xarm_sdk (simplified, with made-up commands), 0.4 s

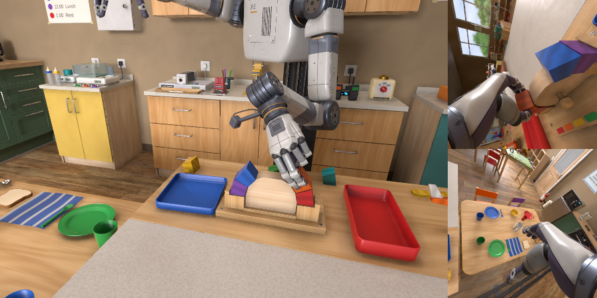R 625 7 458, 0 0 -100, 100 0 0, 96, tips 15 -12 123, 21 106 124, 4 106 125, -13 107 122, -28 104 102. L 413 500 110, -38 43 -82, -74 -67 -2, 39, tips 15 -19 124, 23 -73 126, 6 -73 125, -10 -43 56, -22 -42 50. Base. Camera 846 866 400, -50 -78 -38, -84 54 0
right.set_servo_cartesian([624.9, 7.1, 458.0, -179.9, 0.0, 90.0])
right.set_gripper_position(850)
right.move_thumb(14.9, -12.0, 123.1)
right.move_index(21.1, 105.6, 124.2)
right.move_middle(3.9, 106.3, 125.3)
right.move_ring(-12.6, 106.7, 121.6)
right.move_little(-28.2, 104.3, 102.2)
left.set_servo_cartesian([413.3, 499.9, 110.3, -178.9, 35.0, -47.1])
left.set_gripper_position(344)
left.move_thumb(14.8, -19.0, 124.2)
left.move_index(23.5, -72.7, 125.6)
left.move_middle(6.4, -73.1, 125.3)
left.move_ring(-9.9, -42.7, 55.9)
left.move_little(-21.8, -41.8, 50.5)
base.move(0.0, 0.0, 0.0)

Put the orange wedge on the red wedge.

right.set_servo_cartesian([624.9, 7.0, 458.0, -179.9, 0.0, 90.0])
left.set_servo_cartesian([413.3, 499.9, 108.4, -178.8, 35.0, -47.1])
left.set_gripper_position(211)
left.move_thumb(17.2, -36.2, 120.1)
left.move_index(23.5, -63.7, 123.6)
left.move_middle(6.1, -64.9, 123.1)
left.move_ring(-10.0, -42.9, 55.8)
left.move_little(-21.4, -41.8, 50.4)
base.move(0.0, -0.1, 0.0)
